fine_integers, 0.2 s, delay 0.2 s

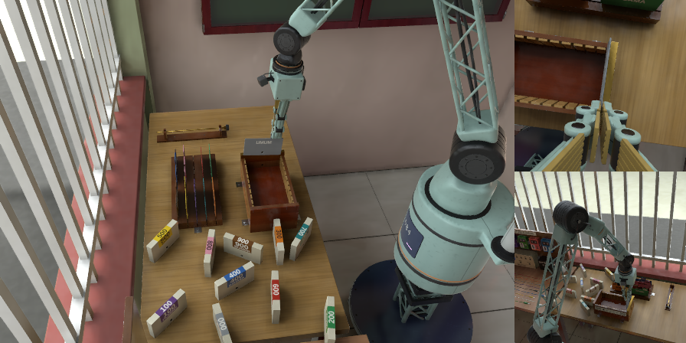R 548 -290 206, 8 1 -100, 1 -100 -1, 1. Base. Camera 798 876 1156, -12 -71 -69, -99 14 2
54785,-28952,20555,-31334,-101,-1215,64,0,0,0

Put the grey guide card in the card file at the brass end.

54550,-28961,18102,-31373,-105,-1011,0,1,17,0
